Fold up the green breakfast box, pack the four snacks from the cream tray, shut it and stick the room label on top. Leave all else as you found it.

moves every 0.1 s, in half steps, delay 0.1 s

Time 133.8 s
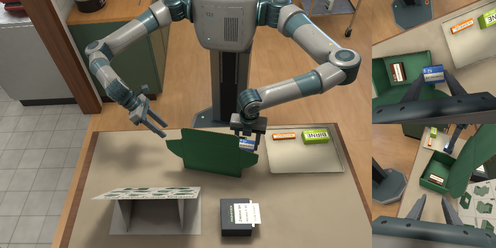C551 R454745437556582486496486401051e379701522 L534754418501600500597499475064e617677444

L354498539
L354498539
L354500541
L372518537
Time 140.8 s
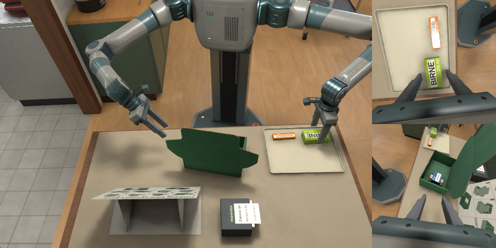C551 R454745437556582486496486401051e379701522 L618774443501600501496499600079e680686497

hold
hold
hold
hold
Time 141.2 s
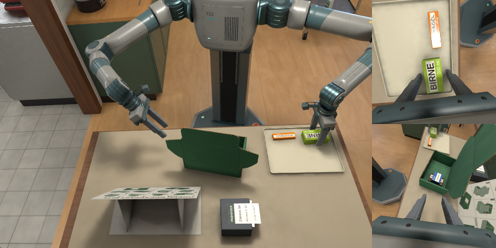C551 R454745436556582486496486401051e379701522 L618780443501600501496499600079e679687496

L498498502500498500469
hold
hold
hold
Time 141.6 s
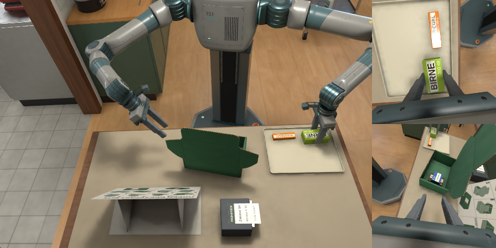C551 R454745436556582486496486401051e379701522 L618780443501600501496499600054e679687496

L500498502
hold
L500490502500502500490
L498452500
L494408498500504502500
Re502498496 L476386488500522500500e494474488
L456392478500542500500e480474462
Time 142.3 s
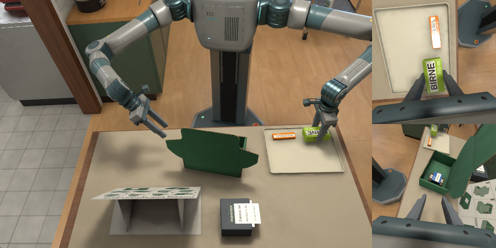C551 R454745436556582486496486401051e379701522 L618772443500600501497499600055e680686497

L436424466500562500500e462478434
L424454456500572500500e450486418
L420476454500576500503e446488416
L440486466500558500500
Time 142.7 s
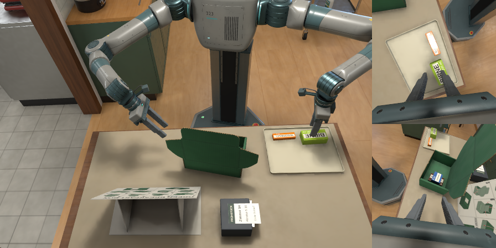C551 R454745436556582486496486401051e379700522 L608760437500600501530499595045e676683490

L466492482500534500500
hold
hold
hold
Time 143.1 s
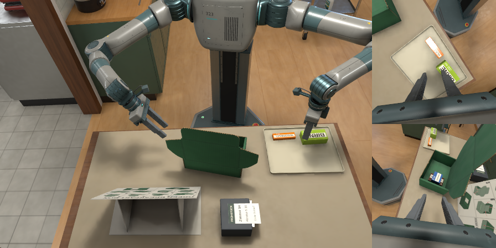C551 R454745436556582486496486401051e379701522 L602759434501600501548499587048e671682483

hold
L518508514500480500530
L538518526500460500500
L554528538498442500500
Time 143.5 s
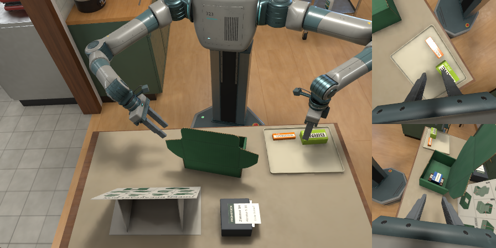C551 R454745436556582486496486401051e379701522 L603760434500600501544499590065e671682483

L560532542498438500500
L558538540498440500500
L552546536500446500500
L534558524500462500500
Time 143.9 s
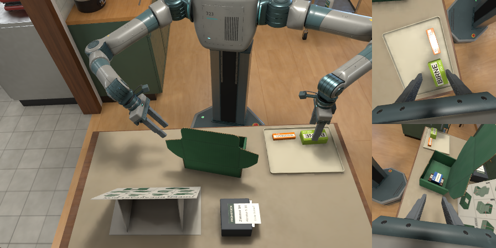C551 R454745437556582486496486401051e379701522 L613765440500600500512500599078e677684492

L518566514
L506570506
L502566504
L500546504
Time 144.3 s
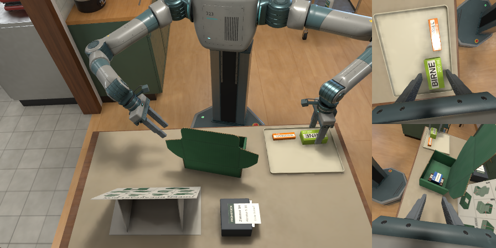C551 R454745436556582486496486401051e379701522 L616776442500600500500500600078e679686496

hold
hold
hold
hold
L498498502500500500466
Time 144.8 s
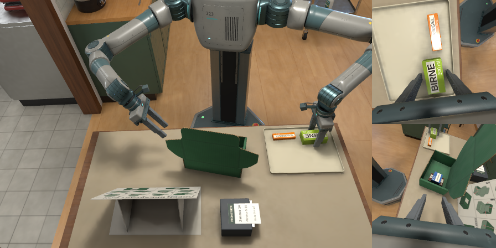C551 R454745437556582486496486401051e379701522 L616781443500600500500500600078e678687495

hold
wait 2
L500498502
hold
hold
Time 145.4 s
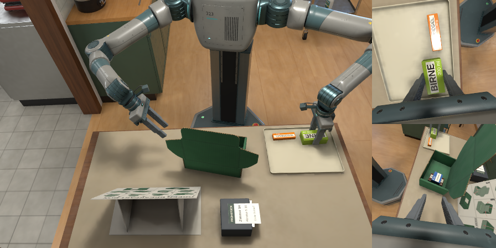C551 R454745437556582486496486401051e379701522 L616781443500600500500500600054e678687495

L500464502
L498432500498502500500
L490402496498508500500
L480396492500520500500
L458410480500538500500e480478460
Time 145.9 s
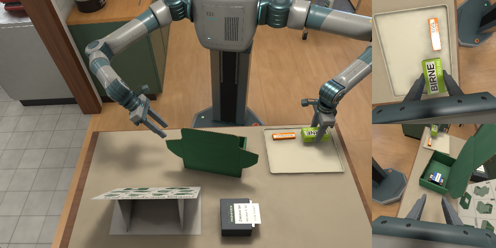C551 R454745436556582486496486401051e379701522 L616775442500600500500500600054e679686496

L440434468500556500500e466482436
L428458458500568498500e452484424
L424474456500574498500e446490418
L424480456500576500500e440488418
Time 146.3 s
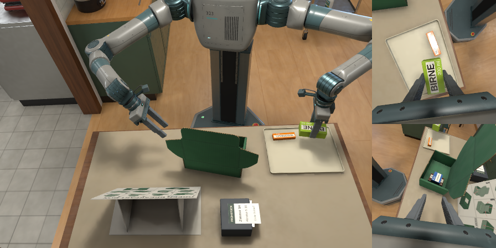C551 R454745437556582486496486401051e379700522 L608761438500600500527500596054e675683489

L424484456500576500500
L422482456500576500500
L422484456498576500500
L422484456498576500500
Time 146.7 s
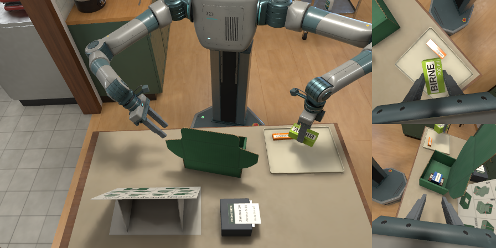C551 R454745436556582486496486401051e379701522 L596759430500600500564500576054e666681477

L422486456498576500500
L422484456500576500500
L422484458500576500500e428488438
L418484458500576500500
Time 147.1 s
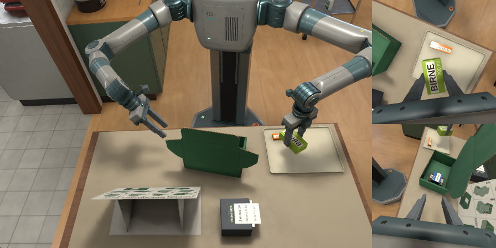C551 R454745436556582486496486401051e379701522 L583757422500600500590500543054e656680466

L412484458498576500500
L398484465500574500500
L382484471498570500500
L370488489498554500500
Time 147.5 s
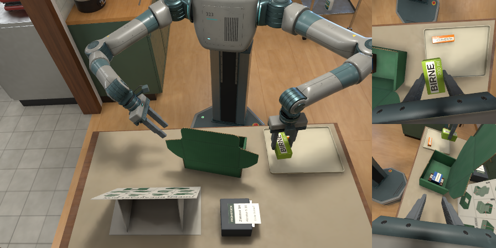C551 R454745436556582486496486401051e379701522 L569755415500600500600500501054e643679457

L362490505498538502500e386496443
L360494521e384494449
L360496529
L360498535
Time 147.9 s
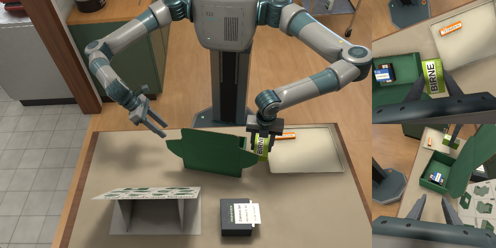C551 R454745436556582486496486401051e379700522 L548754414500600500597500476054e626678447

L362500535
L374516533
L394538529500500500500
L430566520
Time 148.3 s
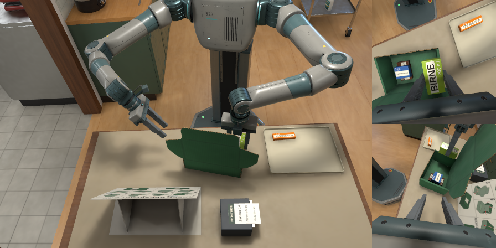C551 R454745437556582486496486401051e379701522 L526754419500600500597500475054e608678441

L464590512
L488606506e478560498
L498606502e484558500
L502588502
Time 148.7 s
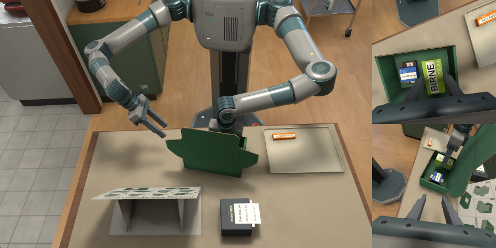C551 R453745437556582486496486401051e379700522 L516768421501600500597499475054e598686439

L502566502
L502536502
L502516502
hold
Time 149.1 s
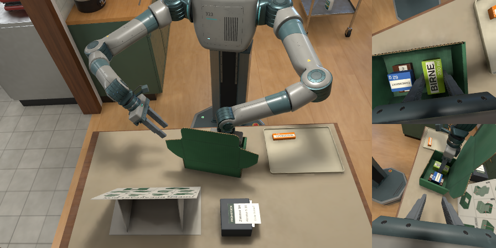C551 R454745437556582486496486401051e379701522 L516780421500600500597500475054e597692440

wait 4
L502498502
hold
hold
L504500502500500500521
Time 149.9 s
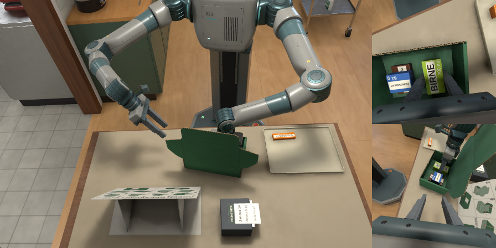C551 R454745437556582486496486401051e379701522 L516781421500600500597500475054e597693440

hold
hold
hold
L500474502
L500432502
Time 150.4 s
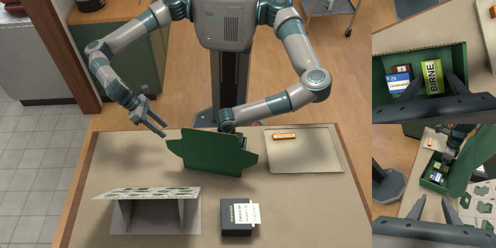C551 R454745437556582486496486401051e379701522 L517781421500600500597500475075e597693440

L502390500
L506366500
L530378496
L568412488
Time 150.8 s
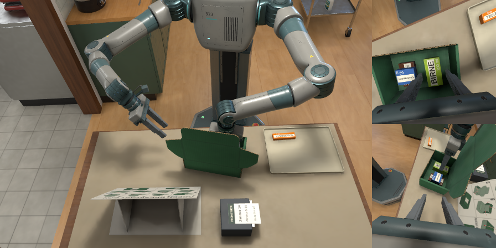C551 R454745437556582486496486401051e379701522 L517768421500600500597500475075e599686440

L604450477
L628478471e604486525
L638492471e608490531
L640496471
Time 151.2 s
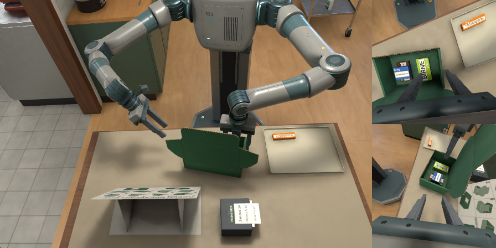C551 R453745437556582486496486401051e379701522 L530757418500600500597500475075e611680442

L640496477500492500500
L638498487500478500500
L626498503500460500500
L604498521500444498500
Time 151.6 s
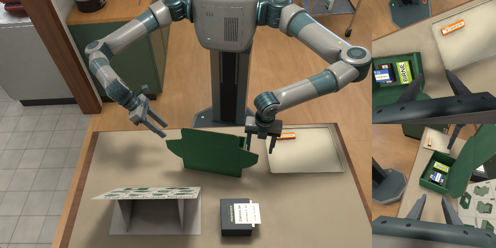C551 R454745437556582486496486401051e379701522 L552756414500600500598500479075e630679449

L578498536500432498500
L556498544500426498500
L542498548500424500500e542500528
L534498552502424500500e538500526
